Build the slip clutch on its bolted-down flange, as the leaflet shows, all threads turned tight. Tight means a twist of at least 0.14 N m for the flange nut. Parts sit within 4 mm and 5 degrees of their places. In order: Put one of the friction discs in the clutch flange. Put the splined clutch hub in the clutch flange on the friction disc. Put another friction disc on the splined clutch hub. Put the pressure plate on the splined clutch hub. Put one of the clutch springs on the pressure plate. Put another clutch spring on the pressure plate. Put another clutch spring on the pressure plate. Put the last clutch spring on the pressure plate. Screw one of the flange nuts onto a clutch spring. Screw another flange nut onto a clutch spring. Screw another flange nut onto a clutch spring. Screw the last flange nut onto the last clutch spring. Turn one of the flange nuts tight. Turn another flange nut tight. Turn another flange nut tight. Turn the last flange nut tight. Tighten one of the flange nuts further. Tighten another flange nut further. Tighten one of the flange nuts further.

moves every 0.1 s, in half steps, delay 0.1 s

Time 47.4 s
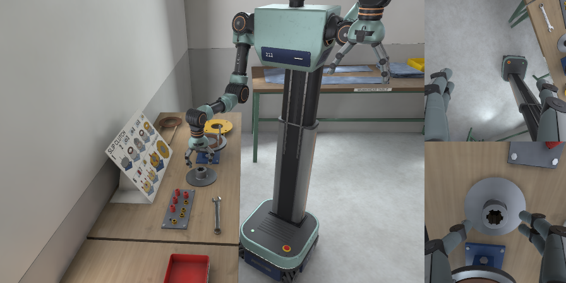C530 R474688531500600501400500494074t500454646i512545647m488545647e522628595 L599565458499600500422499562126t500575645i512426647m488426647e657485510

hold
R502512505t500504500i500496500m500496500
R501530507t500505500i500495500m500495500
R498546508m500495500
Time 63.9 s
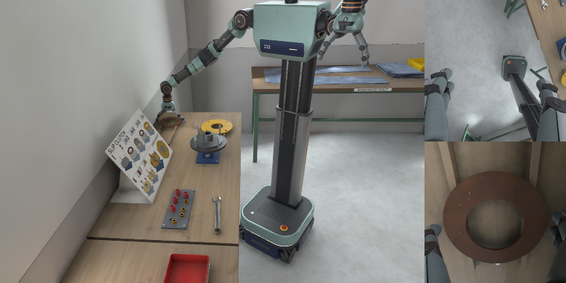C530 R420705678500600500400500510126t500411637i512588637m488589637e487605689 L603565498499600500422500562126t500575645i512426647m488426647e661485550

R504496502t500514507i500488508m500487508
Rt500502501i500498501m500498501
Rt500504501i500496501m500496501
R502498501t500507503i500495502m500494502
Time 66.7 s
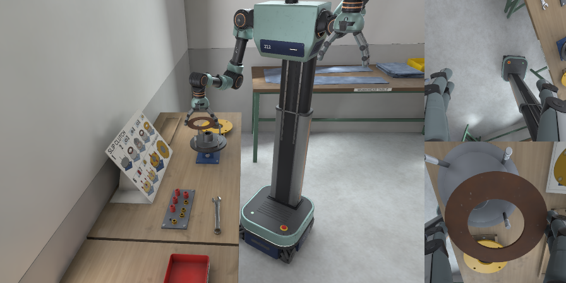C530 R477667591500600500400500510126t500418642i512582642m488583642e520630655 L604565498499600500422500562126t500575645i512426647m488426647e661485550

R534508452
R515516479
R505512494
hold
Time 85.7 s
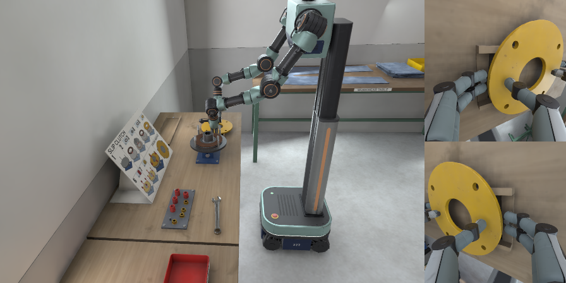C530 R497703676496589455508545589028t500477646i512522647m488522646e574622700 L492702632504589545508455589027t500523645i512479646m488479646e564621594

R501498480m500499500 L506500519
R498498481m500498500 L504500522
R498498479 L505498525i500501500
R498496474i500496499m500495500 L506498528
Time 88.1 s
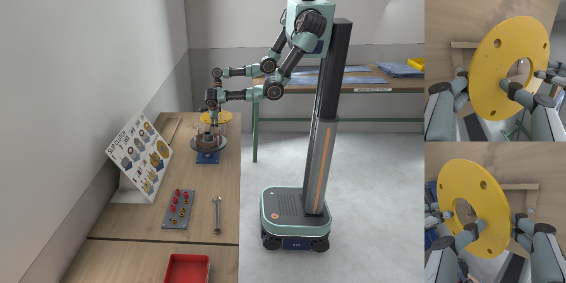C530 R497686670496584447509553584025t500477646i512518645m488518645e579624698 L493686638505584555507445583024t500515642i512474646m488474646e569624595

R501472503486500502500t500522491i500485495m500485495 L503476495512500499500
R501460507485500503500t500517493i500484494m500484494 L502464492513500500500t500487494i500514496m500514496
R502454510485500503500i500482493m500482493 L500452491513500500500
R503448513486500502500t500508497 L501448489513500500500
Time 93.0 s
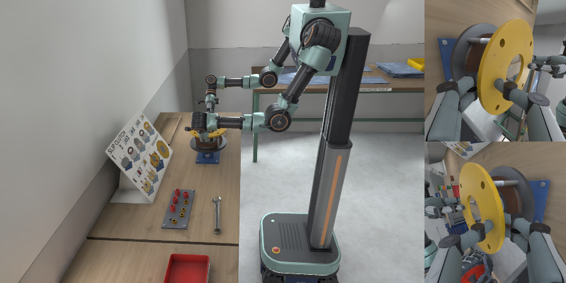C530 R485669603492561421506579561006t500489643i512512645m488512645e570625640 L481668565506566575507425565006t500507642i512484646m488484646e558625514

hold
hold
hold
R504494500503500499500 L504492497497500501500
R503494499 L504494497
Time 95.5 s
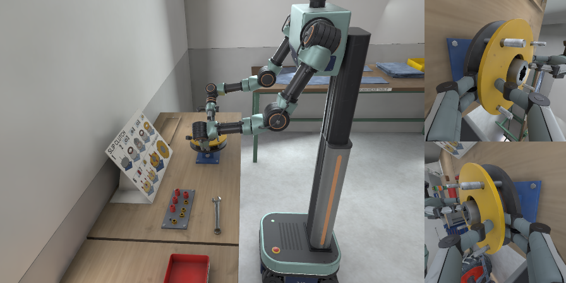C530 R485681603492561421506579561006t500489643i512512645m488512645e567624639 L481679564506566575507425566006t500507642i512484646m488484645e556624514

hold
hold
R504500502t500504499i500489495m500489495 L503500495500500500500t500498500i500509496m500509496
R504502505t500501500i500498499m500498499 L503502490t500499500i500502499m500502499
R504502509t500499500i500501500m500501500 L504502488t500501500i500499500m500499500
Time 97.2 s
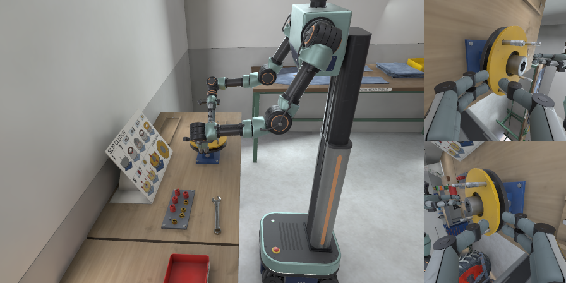C530 R487674615491562422505579562020t500481644i512518646m488518646e569623647 L480673552506566575507425566016t500515644i512482646m488482646e556624505

R548452543526500498500 L533464440483500503500t500503501
R574464563539500495500 L548474415474502502500
R590478575546500494500 L556484400470502502500
R596486585550498494500 L559490393467502503500
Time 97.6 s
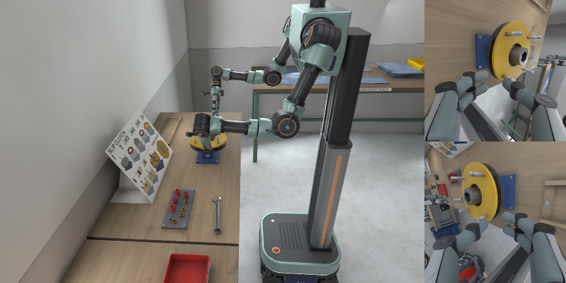C530 R495666624492574434507567574022t500480645i512519646m488519647e579626652 L486666540505575566509434575022t500520645i512481647m488481647e563625498

R592488583550498494500 L557492394467502503500
R591490585553500493500 L556494391467502503500
R589490581551500492500 L554492395467502503500
R582490576547500492500 L557492394467502503500
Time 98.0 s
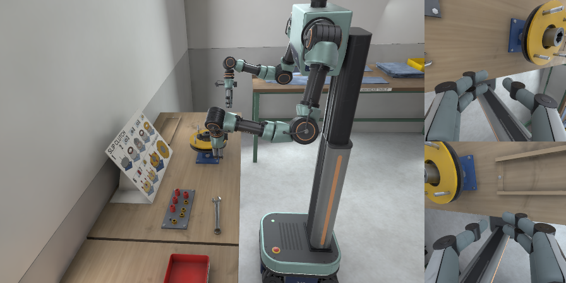C530 R516664643495594466509534594022t500480645i512519646m488519647e596627661 L498665517503589545511455588022t500520645i512481647m488481647e574623480

R574490567541500494500 L557492394467502503500
R558492550531500496500 L558492392467502503500
R537496533520498497500 L555492398467502503500
R518498518 L551494405470502502500
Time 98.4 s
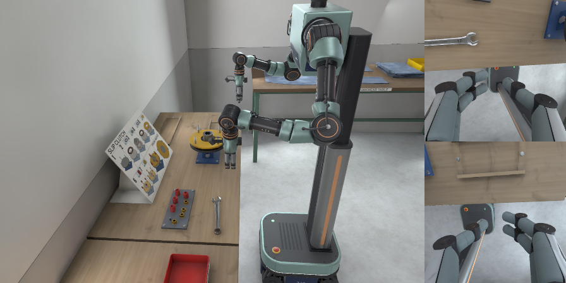C530 R531662658499600495510505599022t500480645i512519646m488519647e608624667 L510664493501598522513478597022t500520645i512481647m488481647e586612460

R506500505503500499500 L542496418474502502500
L532496438479502501500
L523496460487500500500
R502498501 L514496482
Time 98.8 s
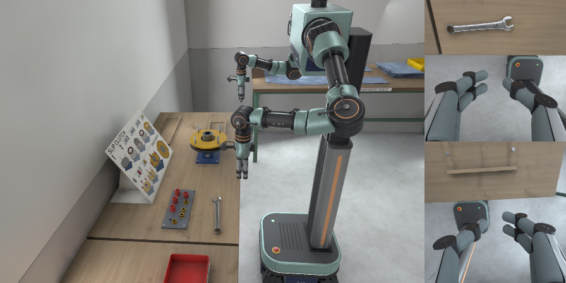C530 R533662660500600500510500600022t500480645i512519646m488519647e610624668 L519663475500600503514497599022t500520645i512481647m488481647e591592443

hold
hold
hold
hold
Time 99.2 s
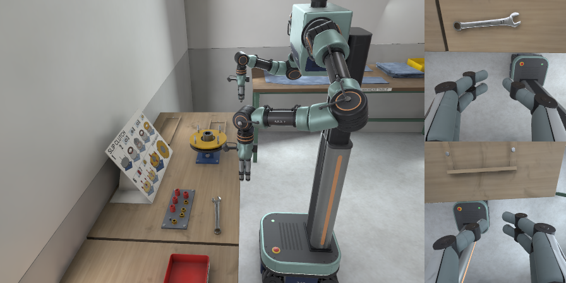C530 R533662660500600500510500600022t500480645i512519646m488519647e610624668 L520663473500600500514500599022t500520645i512481647m488481647e591587441

hold
R502500501
L503500499
R502500501
hold
L502498501
hold
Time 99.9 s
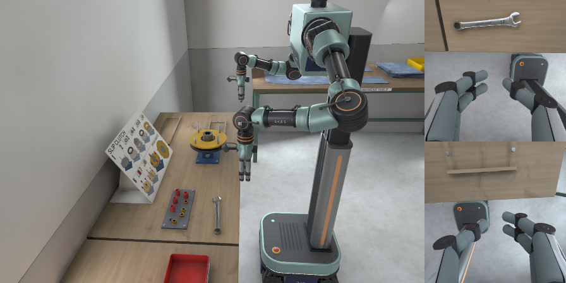C530 R533662660500600500510500600022t500480645i512519646m488519647e610624668 L520663473500600500514500599022t500520645i512481647m488481647e591587441

B499501497
B498503489
B495506477
B492510465
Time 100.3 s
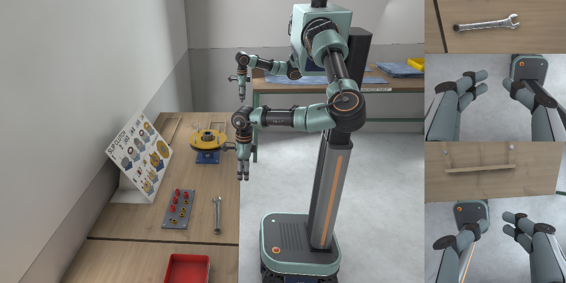C530 R535662661500600500512500599022t500480645i512519646m488519647e611624668 L518663474500600500516500599022t500520645i512481647m488481647e590587441

B489514454
B487517444
B486518436
B485520431
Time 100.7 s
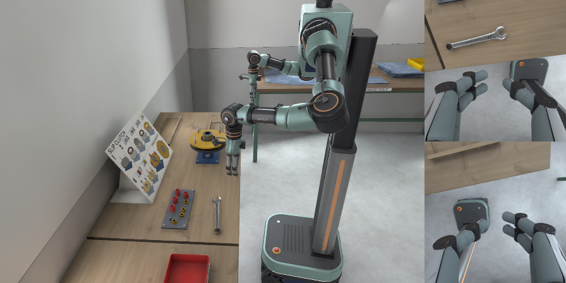C530 R553662665500600500526500597022t500480645i512519646m488519647e628624662 L509663483500600500530500595022t500520645i512481647m488481647e576587439

B484522424
B484523423
B484523422
B483523422
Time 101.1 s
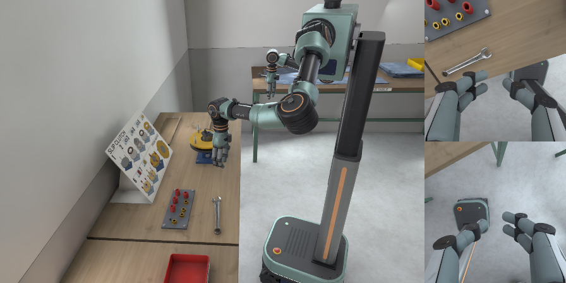C530 R581662666500600500547500588022t500480645i512519646m488519647e652624647 L498663498500600500551500586022t500520645i512481647m488481647e554587441

B484521424
B485520431
B487518439
R501500503 B488516446
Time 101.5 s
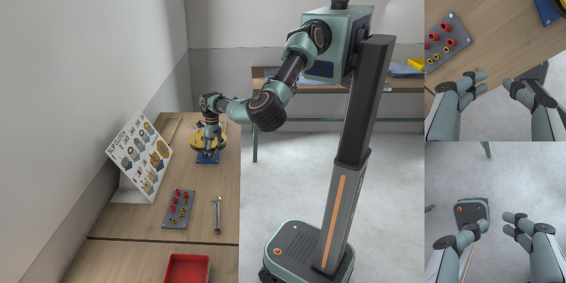C530 R608662661500600500565500576022t500480645i512519646m488519647e673624627 L490663515500600500568500573022t500520645i512481647m488481647e533587448

B490512456
B493509468
B496505479
B498502491
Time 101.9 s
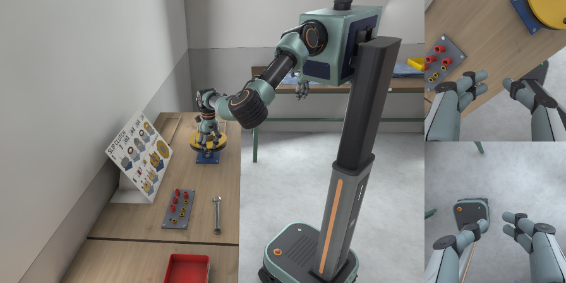C530 R622662656500600500573500568022t500480645i512519646m488519647e684624612 L487663525500600500576500565022t500520645i512481647m488481647e520587454

hold
hold
hold
hold
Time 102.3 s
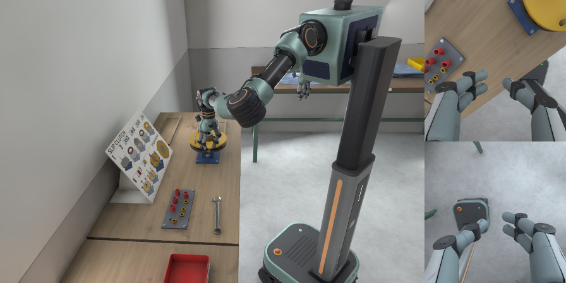C530 R623662656500600500574500567022t500480645i512519646m488519647e685624611 L487663526500600500577500564022t500520645i512481647m488481647e519587455

hold
L491504486t500509500i500491500m500491500
L475512474t500511500i500490500m500489500
L456524455i500491500m500491500
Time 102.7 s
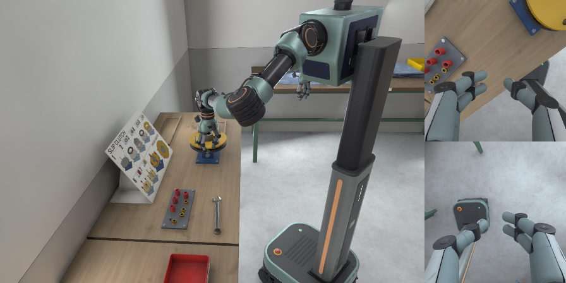C530 R623662656500600500574500567022t500480645i512519646m488519647e685624611 L486664524500600500577500564030t500524645i512477647m488477647e518586454

L440534438
L427540420
L422544411
L427546406
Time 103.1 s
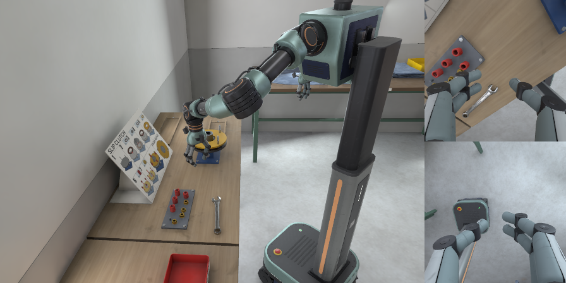C530 R623662656500600500574500567022t500480645i512519646m488519647e685624611 L472672510501600500577499564043t500531645i512471647m488471647e516579453

L431544406
L433544403
L434544401499502502500
L441542405
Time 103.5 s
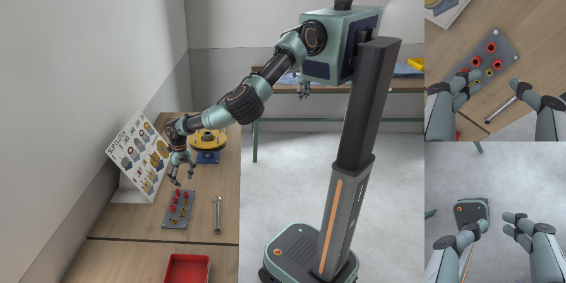C530 R623662656500600500574500567022t500480645i512519646m488519647e685624611 L457682490501600501577499564043t500531645i512470647m488471647e517585454

L453538417
L472534445
L488528471
L497516489
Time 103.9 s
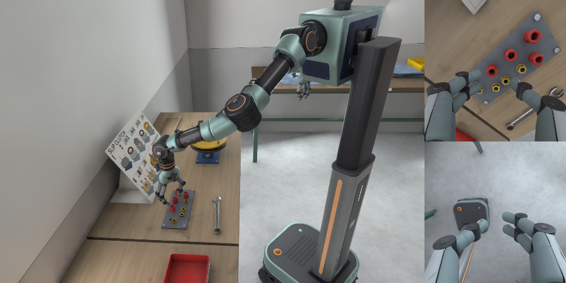C530 R622662656500600500574500567022t500480645i512519646m488519647e685624611 L448691475501600501577499563043t500531645i512470647m488471647e517594462

hold
hold
hold
hold
hold
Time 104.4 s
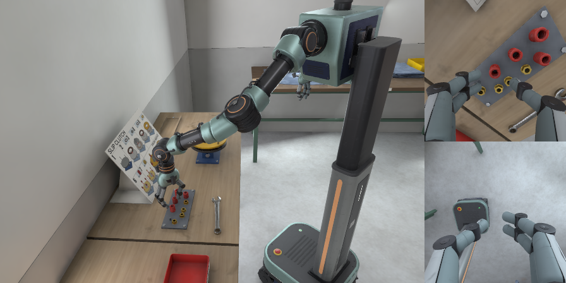C530 R623662656500600500574500567022t500480645i512519646m488519647e685624611 L447692474500600500577500563043t500531645i512470647m488471647e517596464

L504496502
L503496504
hold
hold
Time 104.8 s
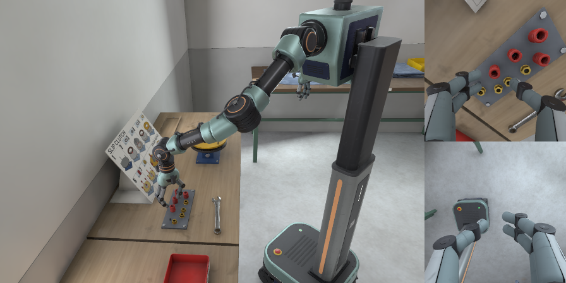C530 R623662656500600500574500567022t500480645i512519646m488519647e685624611 L447692475500600500577500563043t500531645i512470647m488471647e517596464

hold
L501516498t500496500i500505500m500505500
L501532498
L502540501t500496500i500505500m500505500
L502536501500500500500t500496500i500505500m500505500
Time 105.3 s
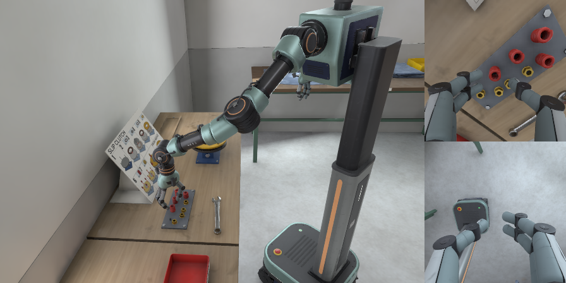C530 R623662656500600500574500567022t500480645i512519646m488519647e685624611 L447695474500600500577500564038t500528645i512473647m488474647e517599467

L503522499t500496500i500505500m500505500
Lt500496500i500505500m500505500
L503498499t500496501i500506500m500505500
Lt500496501i500505500m500505500
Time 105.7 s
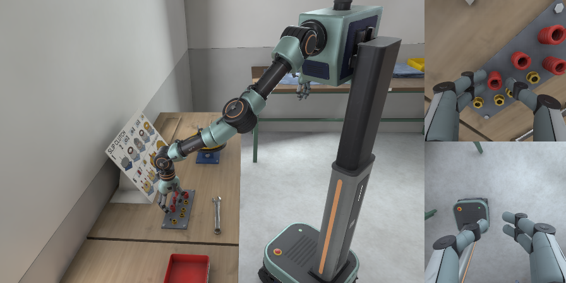C530 R622662656500600500574500567022t500480645i512519646m488519647e685624611 L447701475500600500577500564028t500524645i512479647m488479647e516602473

Lt500495500i500506500m500505500
Lt500494500i500506500m500505500
Lt500494500i500506500m500505500
L503494499t500499500i500501500m500505500
